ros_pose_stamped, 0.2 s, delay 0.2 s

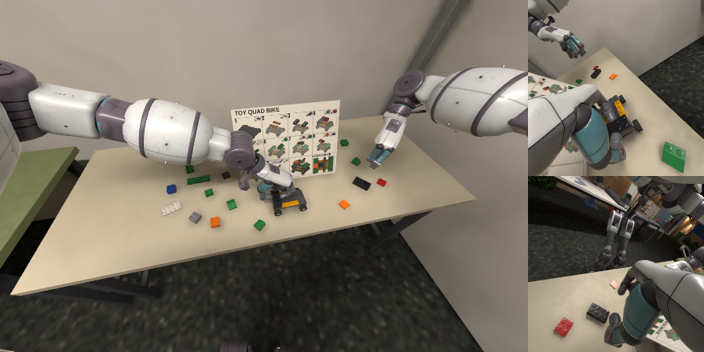R 724 -356 127, 0 -1 -100, -85 53 -1, 26, tips 24 26 133, 25 90 135, 9 55 93. L 572 3 48, -6 2 -100, -28 96 3, 13, tips 25 -34 133, 26 -80 136, 9 -55 79. Base. Head 6 51. Camera 218 8 605, 63 7 -77, 11 -99 0
right_pose: {position: {x: 0.7237, y: -0.3561, z: 0.1274}, orientation: {x: 0.483, y: -0.876, z: 0.005, w: 0.001}}
right_gripper: {position: 0.0258}
right_thumb: {thumb_x: 0.0241, thumb_y: 0.0262, thumb_z: 0.1333}
right_index: {index_x: 0.0249, index_y: 0.0904, index_z: 0.1349}
right_middle: {middle_x: 0.0086, middle_y: 0.0545, middle_z: 0.0926}
left_pose: {position: {x: 0.5725, y: 0.0029, z: 0.0481}, orientation: {x: 0.140, y: -0.990, z: -0.013, w: 0.026}}
left_gripper: {position: 0.0133}
left_thumb: {thumb_x: 0.0246, thumb_y: -0.0341, thumb_z: 0.1331}
left_index: {index_x: 0.0258, index_y: -0.0802, index_z: 0.1359}
left_middle: {middle_x: 0.0089, middle_y: -0.0553, middle_z: 0.0787}
base: {forward: 0.0000, left: 0.0000, turn_left: 0.000}
head: {pan: 0.109, tilt: 0.885}

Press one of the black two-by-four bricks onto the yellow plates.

right_pose: {position: {x: 0.7237, y: -0.3561, z: 0.1270}, orientation: {x: 0.483, y: -0.876, z: 0.005, w: 0.001}}
right_thumb: {thumb_x: 0.0238, thumb_y: 0.0258, thumb_z: 0.1331}
right_index: {index_x: 0.0249, index_y: 0.0905, index_z: 0.1349}
right_middle: {middle_x: 0.0080, middle_y: 0.0544, middle_z: 0.0925}
left_pose: {position: {x: 0.5727, y: 0.0028, z: 0.0433}, orientation: {x: 0.140, y: -0.990, z: -0.013, w: 0.026}}
left_gripper: {position: 0.0000}
left_thumb: {thumb_x: 0.0253, thumb_y: -0.0464, thumb_z: 0.1286}
left_index: {index_x: 0.0280, index_y: -0.0661, index_z: 0.1296}
left_middle: {middle_x: 0.0089, middle_y: -0.0554, middle_z: 0.0786}
